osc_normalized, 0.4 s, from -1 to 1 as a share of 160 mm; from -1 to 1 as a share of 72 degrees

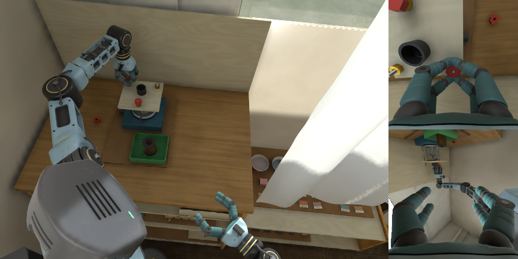R 357 38 220, -25 97 0, -97 -25 0, 80, tips 19 -48 131, 19 48 131, -19 48 131, -19 -48 131. L 357 685 201, 0 0 -100, -77 63 0, 0, tips 19 3 128, 19 -6 130, -19 -3 129, -19 5 130. Base. Camera 137 -150 1052, 33 46 -82, 86 -51 5

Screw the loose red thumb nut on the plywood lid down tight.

[0.000, 0.000, 0.000, 0.000, 0.000, 0.000, -0.43, 0.000, 0.000, 0.000, 0.000, 0.000, 0.000, 0.000, 0.000, 0.000, 0.000, 0.000, 0.000, 0.000, 0.000, 0.000, -0.003, 0.000, -0.707, 1.00, 0.000, 0.000, 0.000, 0.000, 0.000, 0.000, 0.000, 0.000, 0.000, 0.000, 0.000, 0.000, 0.000, 0.000, 0.000]
